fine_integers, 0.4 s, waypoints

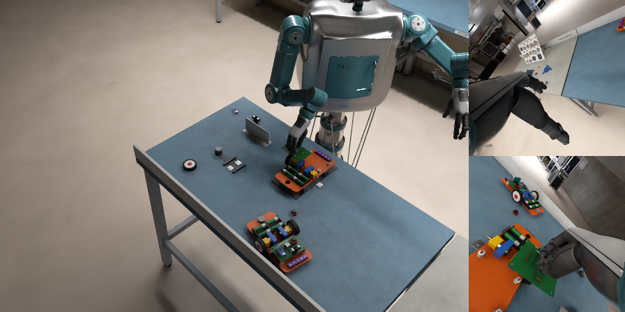R 337 -242 118, 1 -2 -100, 64 -77 2, 11, tips 15 34 125, 24 59 126, 7 60 125. L 467 279 327, 0 0 -100, -100 0 0, 96, tips 15 12 123, 21 -106 124, 4 -106 125. Base. Camera 1694 -547 1389, -72 3 -69, 4 100 0
33656,-24223,11822,29307,10670,110,1083,1496,3395,12455,2405,5946,12584,691,6010,12514,46739,27942,32715,-22213,22203,14,9600,1521,1199,12310,2118,-10566,12424,411,-10620,12530,0,0,0

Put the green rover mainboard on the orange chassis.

34346,-16547,9814,29376,10830,27,0,1693,5044,11925,2225,5128,12306,630,5362,12225,46733,27957,32703,-22220,22206,0,9600,1521,1199,12310,2118,-10566,12424,411,-10620,12530,-9,-8,-2
